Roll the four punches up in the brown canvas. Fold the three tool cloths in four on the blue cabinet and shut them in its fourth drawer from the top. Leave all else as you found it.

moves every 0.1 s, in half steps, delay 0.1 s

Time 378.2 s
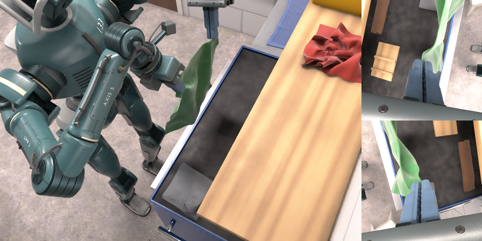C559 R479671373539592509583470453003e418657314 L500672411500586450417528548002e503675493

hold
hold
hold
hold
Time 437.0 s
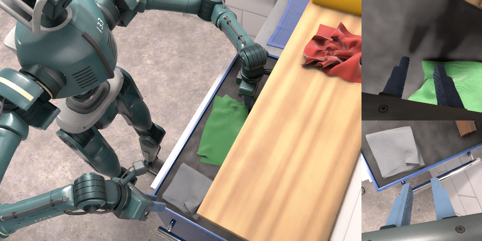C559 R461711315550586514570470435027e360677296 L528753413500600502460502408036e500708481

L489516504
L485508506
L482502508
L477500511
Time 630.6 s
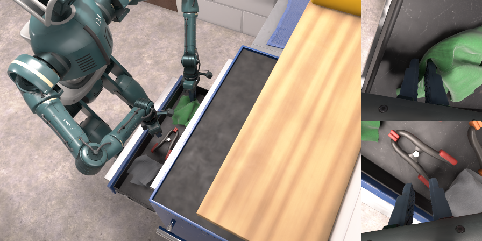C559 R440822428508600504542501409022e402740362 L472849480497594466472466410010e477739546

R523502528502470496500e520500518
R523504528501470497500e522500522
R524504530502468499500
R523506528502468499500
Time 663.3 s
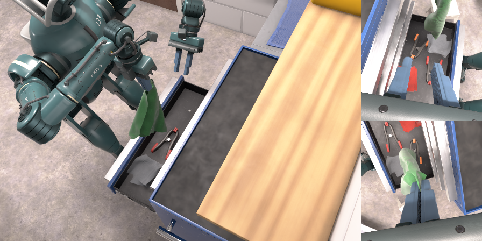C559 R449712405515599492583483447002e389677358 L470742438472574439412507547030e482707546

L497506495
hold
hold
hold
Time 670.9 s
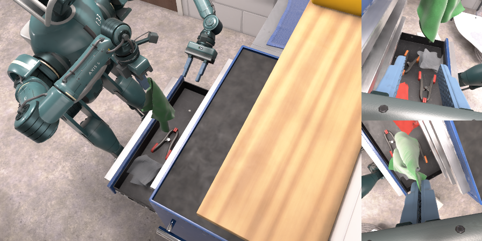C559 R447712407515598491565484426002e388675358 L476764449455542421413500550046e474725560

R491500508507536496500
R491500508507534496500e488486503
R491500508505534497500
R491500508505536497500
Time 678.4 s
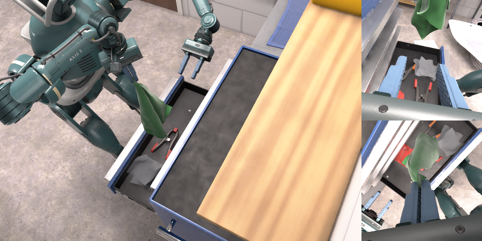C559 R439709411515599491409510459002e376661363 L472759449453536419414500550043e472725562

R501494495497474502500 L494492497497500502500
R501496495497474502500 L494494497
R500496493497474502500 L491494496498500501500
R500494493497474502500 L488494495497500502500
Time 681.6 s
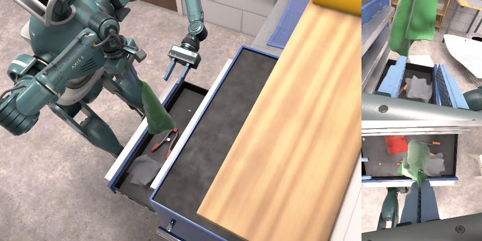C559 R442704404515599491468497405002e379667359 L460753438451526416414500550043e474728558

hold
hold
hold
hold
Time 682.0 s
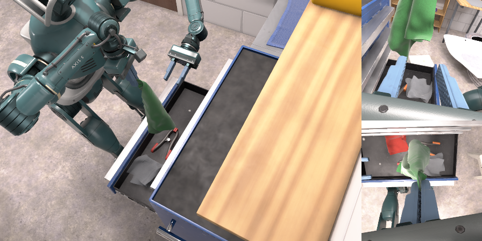C559 R442704404515599491468497405002e379667359 L460753438451526416414500550043e474728558

hold
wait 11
L497496502499498494500
L493494504496498486497
L489494504497498479500
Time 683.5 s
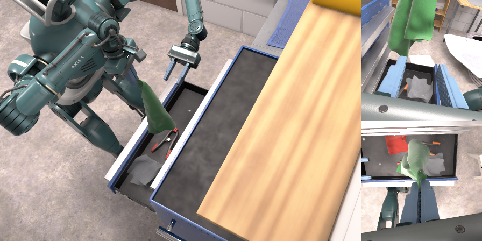C559 R442704404515599491468497405002e379667359 L459752438453527416413504550043e474727559

L487494501497496474500
L486494499496494470500
L485494497496494470500
L485496495495496471500
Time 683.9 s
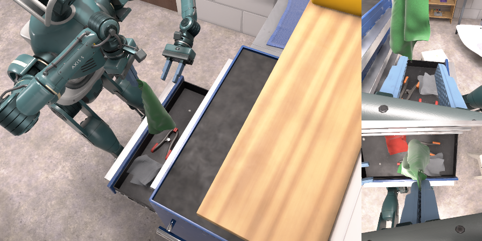C559 R442704404515599491468497405002e379667359 L457751439462533414414523546040e473723561

L486498492495496471497
L485498490497494471500
L487498489497494471500
L488500488496496472500
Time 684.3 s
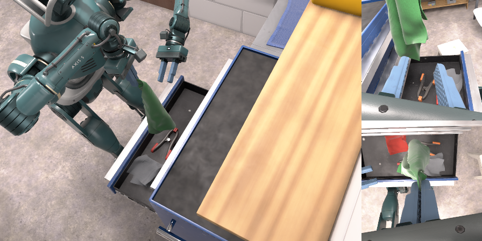C559 R442704404515599491468497405002e379667359 L453750437473537411420543542037e475718559

L490502487495496475500
L488502484497496474500
L488504479496496472497
L488506475495494471500
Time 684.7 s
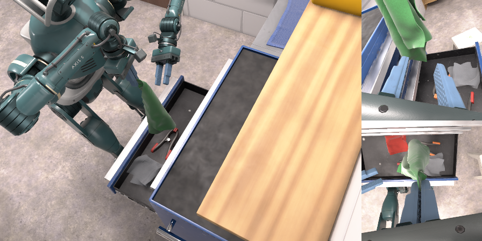C559 R442704404515599491468497405002e379667359 L450751434483539409429560539037e477723555

L485506470494494469500
L487504470496494472500
L491504477497496479500
L495502487497498488500
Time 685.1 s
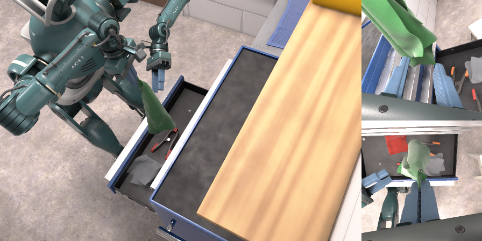C559 R442704404515599491468497405002e379667359 L447752427495538408442574533034e479733547

hold
hold
L502502499
L501504495
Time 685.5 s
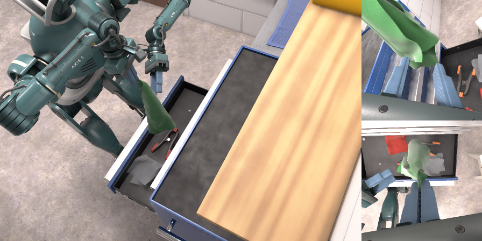C559 R442704404515599491468497405002e379667359 L447752426497537407445577532034e479734546

L498506489500500500497
L498508485
L500508479
L500510477
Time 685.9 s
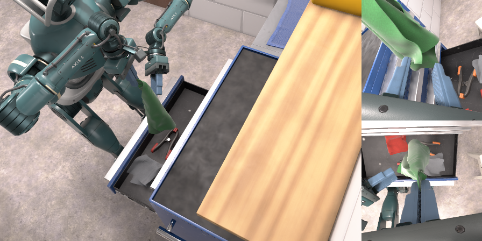C559 R442704404515599491468497405002e379667359 L447753424497537407445577532031e480736542

L499510478
L499508482
L500506488
hold
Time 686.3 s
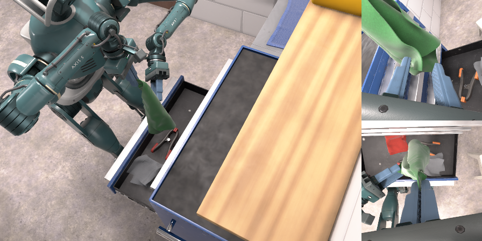C559 R442704404515599491468497405002e379667359 L447756419497537407445577532031e481738538

L502500499
L502500499500500500483
hold
hold
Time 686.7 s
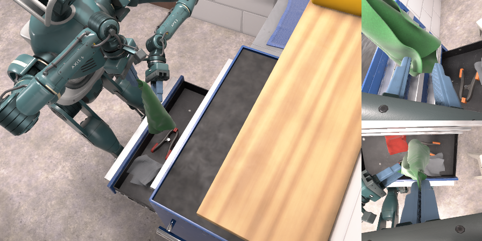C559 R442704404515599491468497405002e379667359 L447756419497537407445577532023e481739537

hold
L500500500500500500486
hold
hold
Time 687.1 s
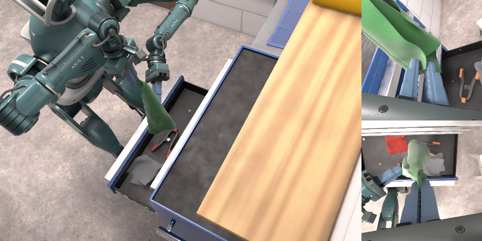C559 R442704404515599491468497405002e379667359 L447756419497537407445577532002e481739537

hold
hold
hold
hold
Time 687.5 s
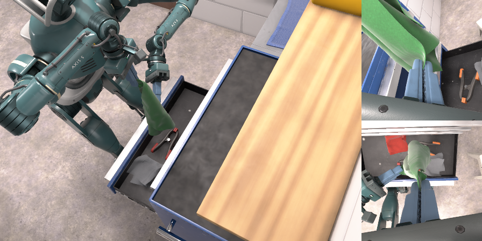C559 R442704404515599491468497405002e379667359 L447756419497537407445577532002e481739537

hold
hold
hold
hold
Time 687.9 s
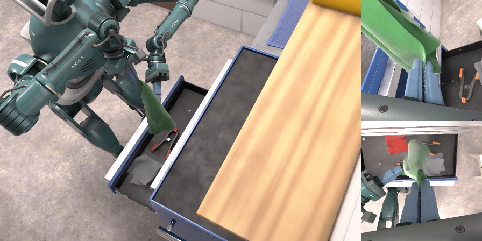C559 R442704404515599491468497405002e379667359 L447756419497537407445577532002e481739537

hold
hold
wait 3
L501498502
R500498500501498497500 L507492508502500503500
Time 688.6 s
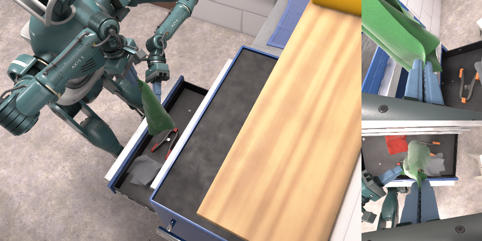C559 R442704404515599491468497405002e379667359 L447756419497537407445577532002e481738538

R501494497503498494500 L514484515503498505500
R501490495505498493500 L520474523506498506500
R503488494507496492500 L525464527508498509500
R506488494507496489500 L527460531508498509500
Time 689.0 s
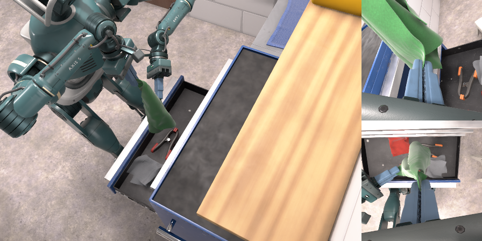C559 R442702404519598494470501405002e376669357 L450751423496540408441573534002e482729543

R506488494507496489500 L529460530508498509500
R505486493507496489500 L527458526508498509500
R505488493507496489500 L527458523509498511500
R506488494507496489500 L526458522509498511500
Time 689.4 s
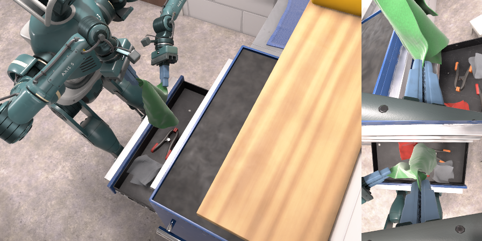C559 R443699402528596501473509404002e373671354 L457742429495545411435567538002e480717551

R508488493508496491500 L525458520508498509500
R508488493508496491500 L523456519509496508500
R508488493507496492500 L524454518511496507500
R508486491507496492500 L523454516510496506500
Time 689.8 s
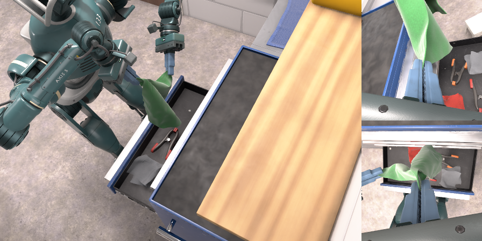C559 R445697401535593508477516404002e370673352 L462732433494551414430559540002e478710555

R510486489507496492500 L525454515510496506500
R511488491508496491500 L527452514510496506500
R511488491507496489500 L524452514510496506500
R513488490506496490500 L524452509510496506500
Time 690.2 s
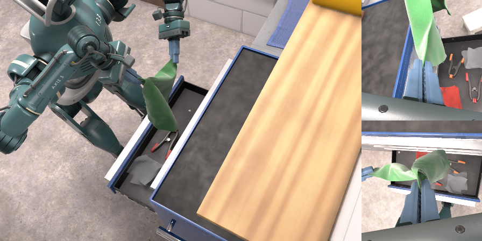C559 R447694399541590514481523405002e368676350 L468722437494557418427553543002e478706555

R512490488507496492500e490506494 L525450506510496506500
R514492487508496491500 L523452503509496504500
R515492489508494491500 L522452501511494503500
R516492491507494492500 L522450499511494503500
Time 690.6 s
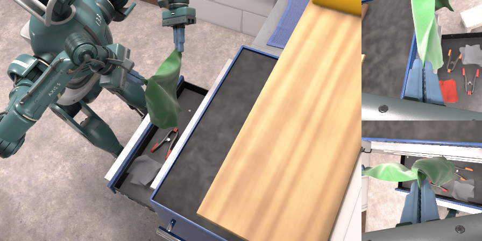C559 R450692396547586520486529405002e367678348 L473711438495564423424547544002e479701550

R516492488507494492500 L521452497511496503500
R518492487508494491500 L523452496513496502500e505462469
R518494487508494491500 L525452495512496500500
R521494488508496491500 L525452495512496500500
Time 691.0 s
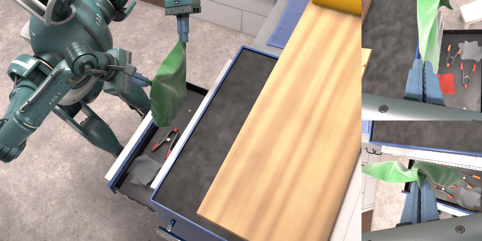C559 R454690394551581527493536407002e367681347 L479700437496570429422542546002e481693543

R521494488508496491500 L524452493510494501500
R517494490507496492500 L519462493508496502500
R511496491504496495500 L512472493507498500500
L507486496
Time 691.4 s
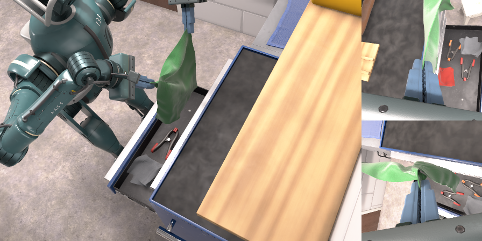C559 R458689391555576533498541409002e367684346 L483691436497575434420538547002e481687536

R502500499 L502496499
hold
hold
hold
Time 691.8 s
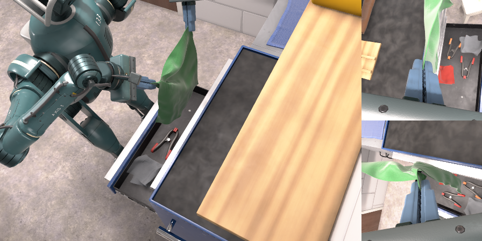C559 R458689391555576534499541409002e367684346 L484690436498576435420538547002e481687535

hold
hold
hold
hold
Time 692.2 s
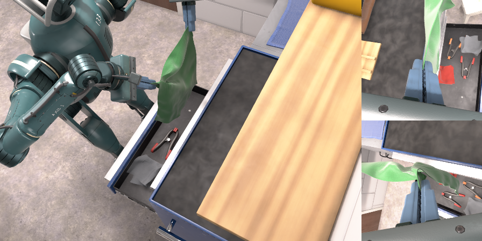C559 R458689391555576534499541409002e367684346 L484690436498576435420538547002e481687535

hold
hold
hold
hold
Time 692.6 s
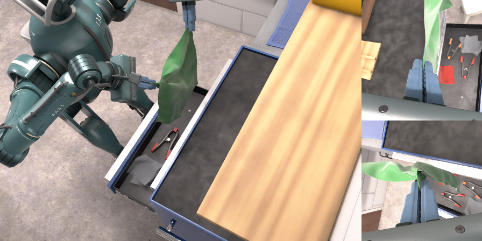C559 R458689391555576534499541409002e367684346 L484690436498576435420538547002e481687535

hold
hold
hold
hold
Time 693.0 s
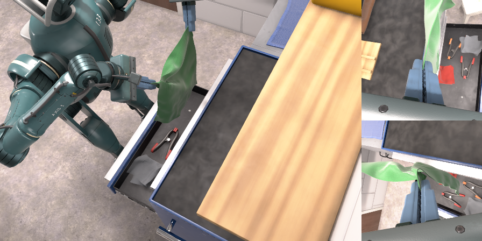C559 R458689391555576534499541409002e367684346 L484690436498576435420538547002e481687535

hold
hold
hold
hold
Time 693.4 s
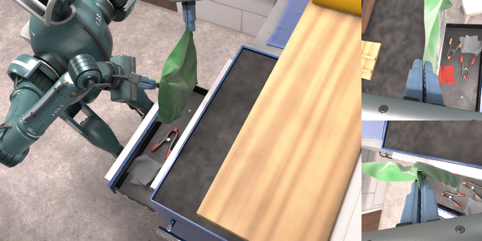C559 R458689391555576534499541409002e367684346 L484690436498576435420538547002e481687535

hold
hold
hold
hold
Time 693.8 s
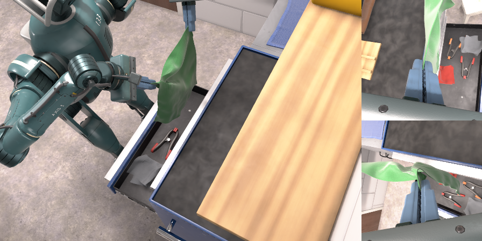C559 R458689391555576534499541409002e367684346 L484690436498576435420538547002e481687535

hold
hold
hold
hold
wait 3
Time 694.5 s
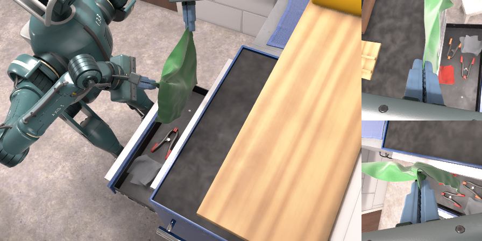C559 R458689391555576534499541409002e367684346 L484690436498576435420538547002e481687535

hold
R503500498505504501500 L504500500
R505500497509510504500 L508500498
R509500495513516506500 L510500494
R512500493516520507500 L512500493502498499500
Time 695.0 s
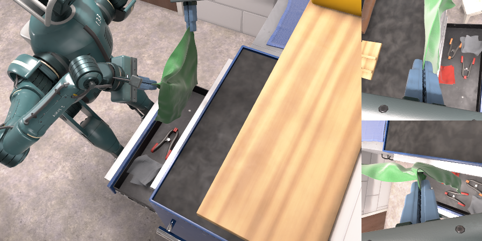C559 R460688390555576535491547412002e368684346 L485690435498576435420538547002e481687535

R512500493518522508500 L514500492
R512500493518522508500 L514500492
R514498492518522508500e502492503 L514500492501500497500
R514500492518520508500 L515500494
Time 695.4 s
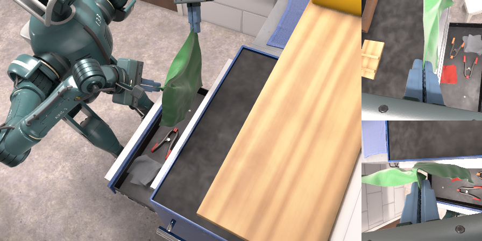C559 R463688388557574536474557422002e368683346 L488690433499577436420538546002e482687532

R512500493517520509500 L515498494502498499500
R514500492518522511500 L514500492
R514498492519522510500 L514500492
R513500490518522508500 L515500494501500497500
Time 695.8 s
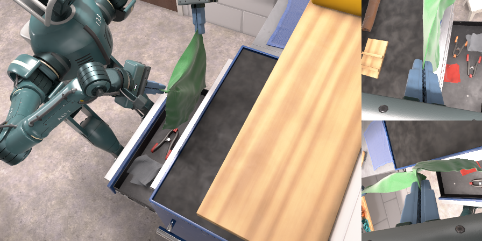C559 R466688386557573537456565438002e370683347 L492690432500577436420538546002e482686530

R513500490517522509500 L514500492
R514500492518522511500 L514500492e499494494
R514500492518522511500 L515500494
R514500492517522509500 L515500494499498498500
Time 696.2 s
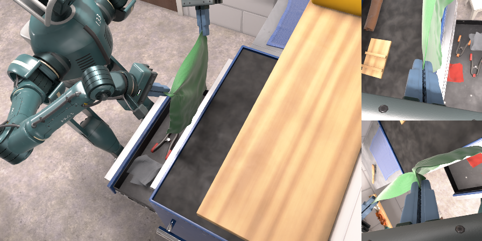C559 R469688385557573537443568454002e371682347 L495690430501577437420539546002e482685528

R514500492517522509500 L514502492
R513502490518522511500 L515500494
R513502490518522511500 L515500494502500499500
R513502490517522509500e503492505 L514502492
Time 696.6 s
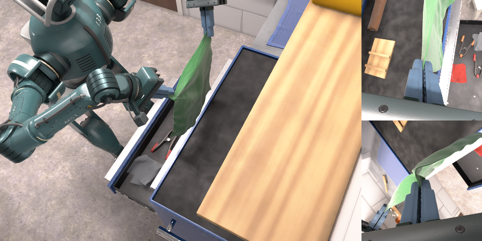C559 R472689383558573537432568474002e373682348 L498690428502577437420540546002e483685526

R515502489517522509500e503492505 L517502493
R514500492517520509500e506496503 L516502495
R511502491514518508500e505498501 L511502496
R507502492510514506500e501498502 L509500495501498497500
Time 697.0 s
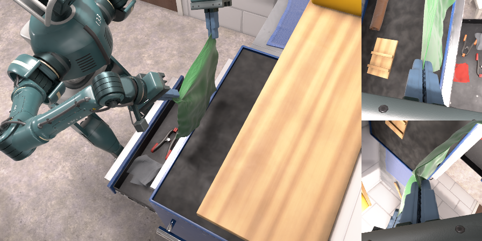C559 R475689381559572537425565493002e374681349 L501690427502577437421540546002e483686524

hold
L501500502500500500500
hold
hold
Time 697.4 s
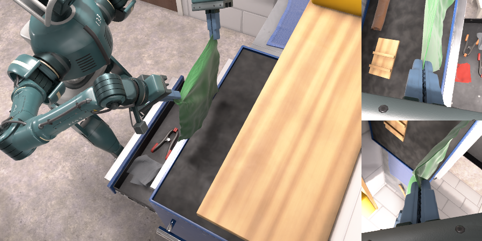C559 R475689381559572537424565496002e374681349 L502690426503577437421540546002e483686524

R499500498
hold
hold
hold
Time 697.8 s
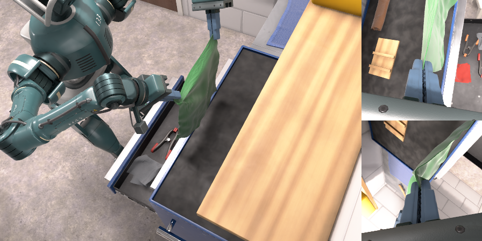C559 R475689381559572537424565496002e374681349 L502690426503577437421540546002e483686524

hold
hold
hold
hold
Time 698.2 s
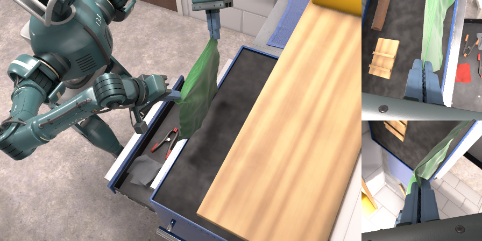C559 R475689381559572537424565496002e374681349 L502690426503577437421540546002e483686524

R499506498500500500500 L501502502
R502512499 L502504499
R503520498502500499500 L502508499
R502526496 L503510498501500497500
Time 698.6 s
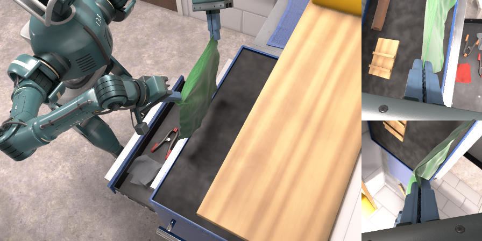C559 R476692381559571538424565497002e374682348 L502691426503577437421540546002e483686524

R504528495502502499500 L505512497
R507528496502502499500 L505514497
R510530497 L508518498
R510530494502500499500 L510518497499500498500
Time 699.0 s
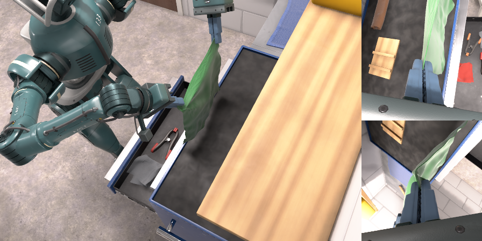C559 R477698380560570539424565498002e374685347 L503695425504577437421541546002e484688524

R512530493501502497500 L510518494498500497500
R511530491500502496500 L512520493497500495500
R515530489500502496500 L517522493495500491500
R521532488500502496500 L522526490495500491500
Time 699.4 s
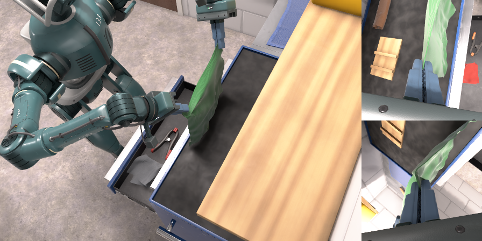C559 R480705378562568539426567499002e374689346 L506699423507575435423546545002e485691525

R526532485499502494500e508512498 L527530487495500491500e502510503
R528534481499502494500e509512499 L530532485494498490500
R530532480499502494500 L532532484494498490500
R532534479499502494500 L536534482495500491500
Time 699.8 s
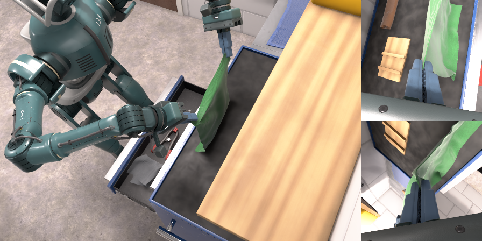C559 R486712375565566538429571500002e377693345 L512706420513572432427553542002e485694525

R534534478499502494500 L539536480495500491500
R534532478499502494500 L539536480496500489500
R534530478499502494500 L537536481494500490500
R534530478499502494500 L537534481495500491500
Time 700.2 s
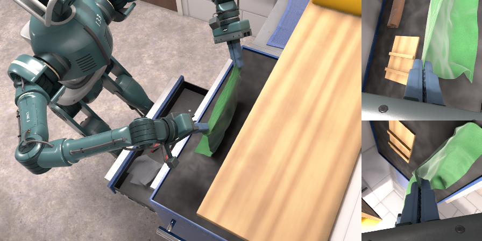C559 R495720370569562537433574500002e382698346 L521716415517568429431560540002e487699522

R535530480499502494500 L537532481495498491500
R532530479499502494500 L536532482495498491500
R530528480499502494500 L534530483495500491500
R530528480499502494500 L534528483496500493500
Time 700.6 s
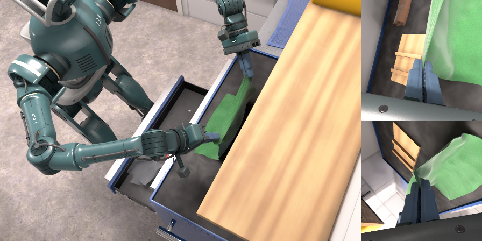C559 R501726366572560536436577500002e387703347 L528722411521564427434565538002e488704519

R530526480497502495500e521512509 L534528483496498493500e502510483
R528526481498502497500e522510510 L536528482496498493500
R528524481498502497500 L536526482496500493500
R530526480499502494500 L536528482496500493500
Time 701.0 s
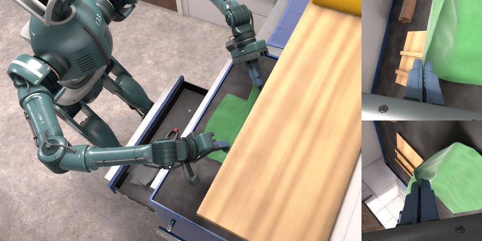C559 R509733362574557534439579499002e392706349 L536729406524561425438570536002e488707514

R531524482 L536526482496500493500
R528522481498502497500 L534526483497498495500
R523518484498502497500 L529520486497498495500
R516512488498502497500 L520514491
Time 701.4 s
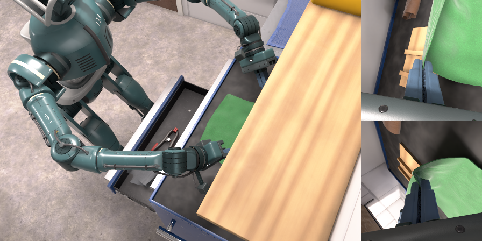C559 R515737358576556533441581499002e398711353 L542734402527558423441573534002e488711509

R508508493 L511506496
hold
hold
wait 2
R494492501 L496494505
